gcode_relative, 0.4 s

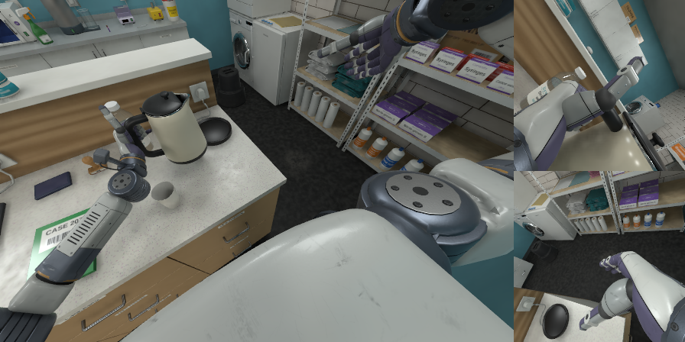R 359 -424 405, 78 24 -59, 4 -94 -33, 96, tips 15 -12 123, 21 106 124, 4 106 125, -13 107 122, -28 104 102. L 675 -6 225, 52 -84 15, -84 -54 -6, 0, tips 113 -47 53, 20 -36 70, 6 -36 67, -9 -33 62, -30 -49 106. Base. Head -34 54. Camera 113 -44 562, 48 -33 -81, -56 -83 0

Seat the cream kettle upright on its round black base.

G4 P0
